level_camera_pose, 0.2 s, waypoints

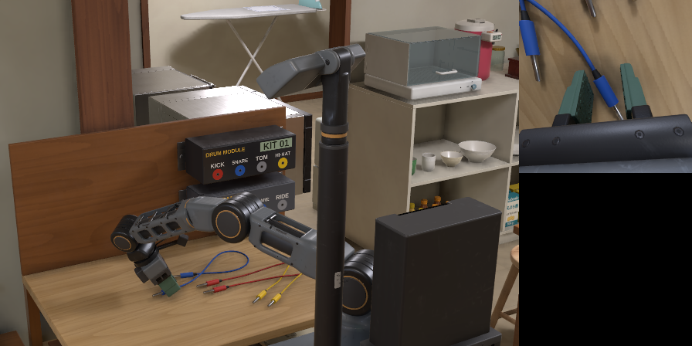R -229 965 1911, 50 85 17, 33 -1 -95, 34. Base. Camera 987, 0 33 95, 100 0 0
R443741728550585517533499405034 B500500500

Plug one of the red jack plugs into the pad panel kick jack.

R443741728549585518536499407034
